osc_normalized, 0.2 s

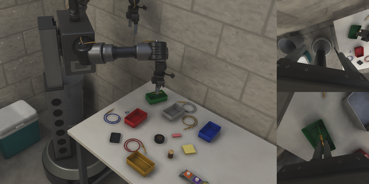R 519 -242 73, 0 1 -100, -10 -100 -1, 7. L 429 70 385, 0 0 -100, 0 -100 0, 110. Base. Camera -127 -1652 1191, 28 76 -59, 95 -30 6

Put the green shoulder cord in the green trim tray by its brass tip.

[-0.012, 0.018, -0.132, -0.006, 0.001, 0.004, 0.99, 0.000, 0.000, 0.000, 0.000, 0.000, 0.000, -1.00, 0.000, 0.000, 0.000]
